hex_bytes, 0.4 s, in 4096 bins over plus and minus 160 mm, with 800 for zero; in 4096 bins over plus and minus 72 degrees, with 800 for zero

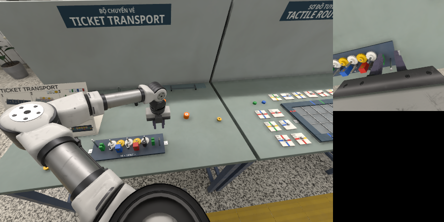R -40 548 417, 0 100 -1, 99 0 12, 31. Base. Camera 1470, 0 72 69, 100 0 0

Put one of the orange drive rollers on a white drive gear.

B02C337F38008008008C4800800800
